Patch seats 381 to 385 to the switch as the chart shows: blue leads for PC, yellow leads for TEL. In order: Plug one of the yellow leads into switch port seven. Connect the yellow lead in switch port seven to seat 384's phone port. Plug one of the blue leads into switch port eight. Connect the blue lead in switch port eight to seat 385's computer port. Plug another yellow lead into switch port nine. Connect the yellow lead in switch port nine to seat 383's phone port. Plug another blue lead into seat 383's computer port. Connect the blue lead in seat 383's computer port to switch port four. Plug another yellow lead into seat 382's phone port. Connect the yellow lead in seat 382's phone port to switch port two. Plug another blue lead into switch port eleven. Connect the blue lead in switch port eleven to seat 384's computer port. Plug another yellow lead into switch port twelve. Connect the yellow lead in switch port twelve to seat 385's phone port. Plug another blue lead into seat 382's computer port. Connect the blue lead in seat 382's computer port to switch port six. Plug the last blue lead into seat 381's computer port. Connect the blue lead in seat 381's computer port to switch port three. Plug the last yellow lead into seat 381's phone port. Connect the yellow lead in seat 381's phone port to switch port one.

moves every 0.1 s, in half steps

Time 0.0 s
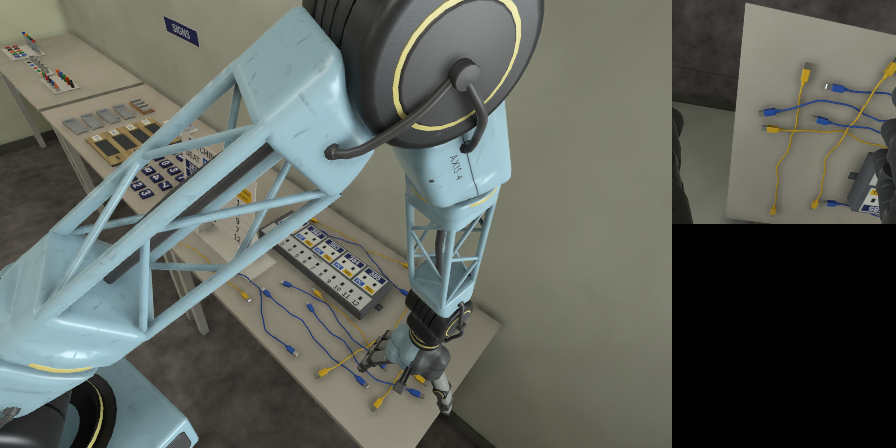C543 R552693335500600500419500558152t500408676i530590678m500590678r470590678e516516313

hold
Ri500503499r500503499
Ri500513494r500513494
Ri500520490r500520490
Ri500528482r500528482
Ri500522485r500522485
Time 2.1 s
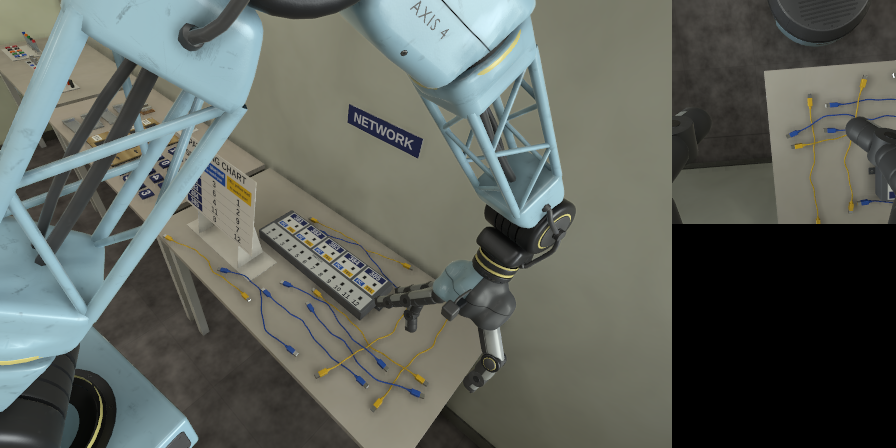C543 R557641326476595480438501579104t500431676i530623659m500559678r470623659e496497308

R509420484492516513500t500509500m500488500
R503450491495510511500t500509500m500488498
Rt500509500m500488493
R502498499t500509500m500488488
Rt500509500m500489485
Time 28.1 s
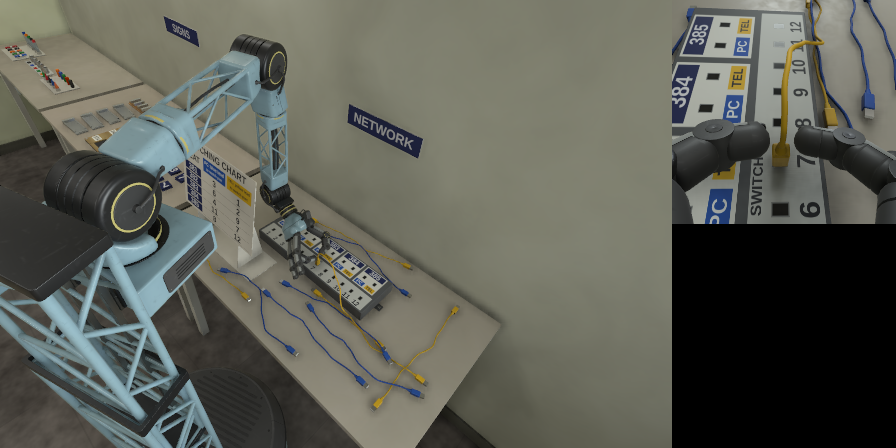C543 R503739460559552438428499431017t500478657i530600674m500518659r470600674e459588489

Rt500501501i500520488r500523486
Ri500516489r500515489
Rt500502501i500513490m500499501r500512490
Rt500505501m500496501
hold
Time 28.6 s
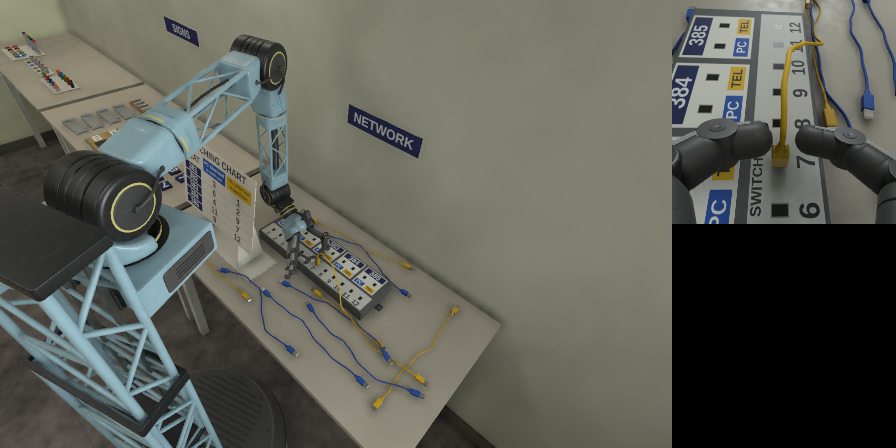C543 R503739460559552438428499431014t500480658i530624658m500517660r470621661e459588489

Rt500505500m500495500
Rt500504500m500494500
Rt500504500m500494500
Rt500504500m500494500
Rt500504499m500494499
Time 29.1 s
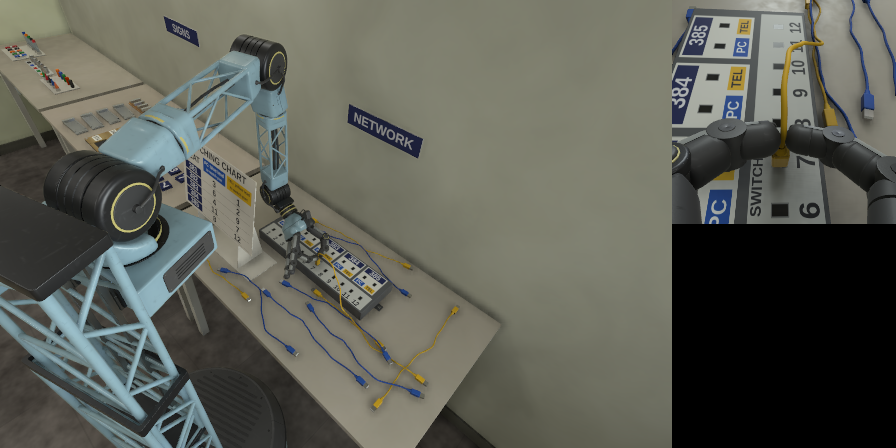C543 R503739460559552438428499431002t500486659i530625657m500510661r470622659e459588489

Rt500504499m500494499
Rt500502499m500498499
Rt500505497i500499501m500492495r500501499
Rt500509494i500495504m500485490r500497502
Rt500513492i500491507m500480487r500493505
Ri500492507r500492506
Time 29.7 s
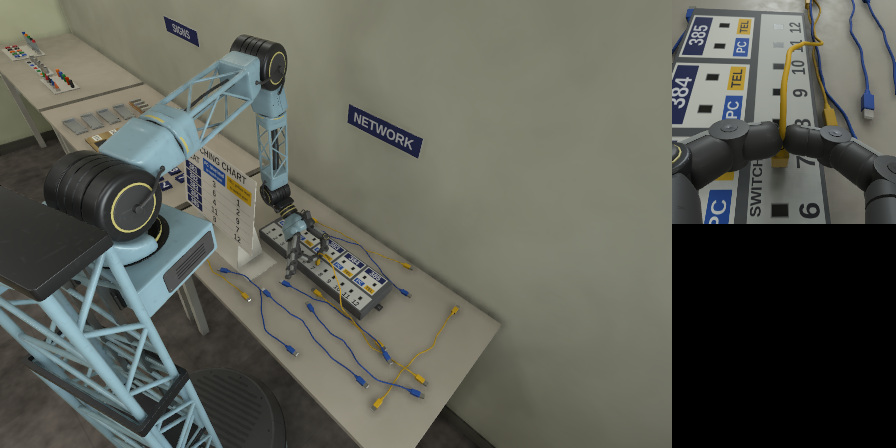C543 R503739460559552438428499431000t500487658i530620661m500508660r470616664e459588489

Rt500508495i500492506m500486492r500494504
R499498502t500505498i500492506m500491496r500497502
Rt500502499i500492505m500495498r500502499
Rr500506496
R500502500t500504498m500493497r500508495
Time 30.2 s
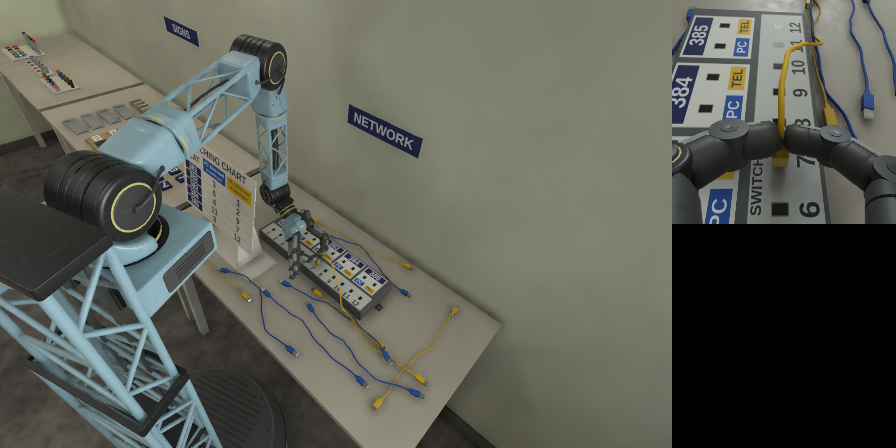C543 R503739460559552438428499431000t500487658i530608669m500509660r470608671e459588489

R500506500i500496502m500492496r500505496
R501510498t500505497i500495503r500502498
R501514498i500496502m500493496
R501518498i500499501m500492496r500497502
R501520498i500501499m500491496r500496503
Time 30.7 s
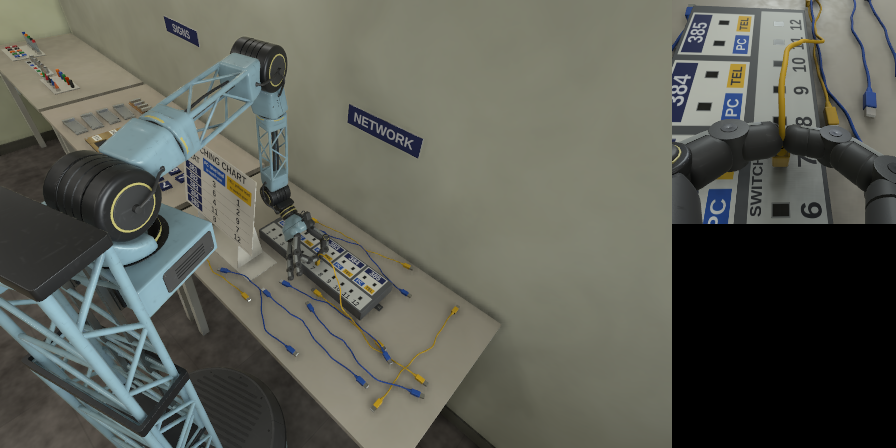C543 R503741460559552438428499431000t500487657i530603672m500509660r470611668e459590489

R501522498i500502499m500490496r500496502
Rt500506497i500502499m500489495r500499500
R498518499i500502499
Rt500507498m500488495r500499500
Rt500508497m500487494r500498501
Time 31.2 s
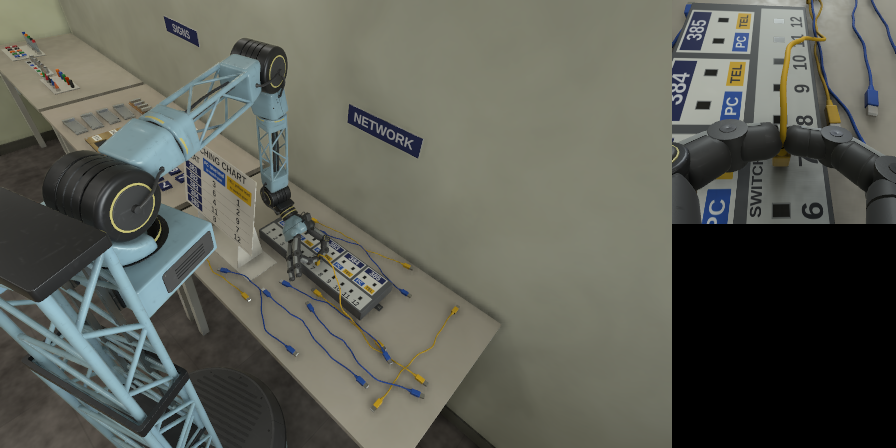C543 R503742459559552438428499431000t500486656i530606671m500509659r470608669e460591489

R499516502
R499512502i500498501m500486494r500498502
R497506501
R497502501t500509496i500497502m500485492r500496502
R500500500t500510496i500497502m500484492
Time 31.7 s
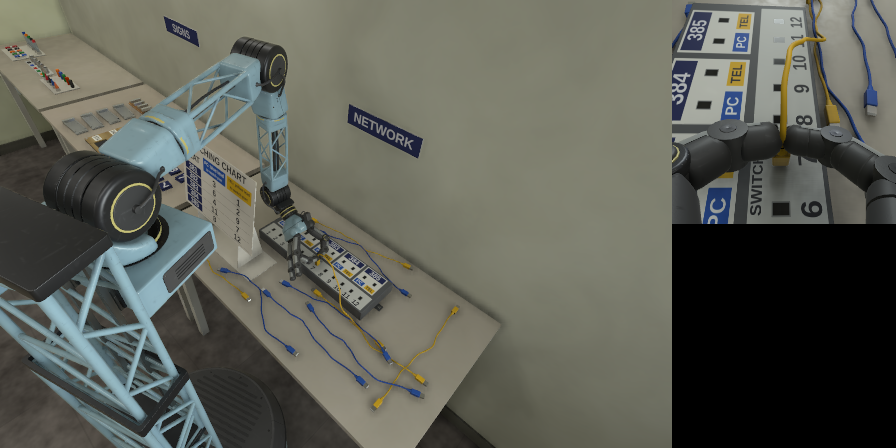C543 R503741460559552438428499431000t500487657i530604671m500509659r470605672e460590489

R500502500t500510495i500496502m500483491r500497501
Rt500511495r500497502
Ri500497501m500482490r500497502
Rt500511494i500497501m500481489r500496502
Rt500511494i500496502r500496502
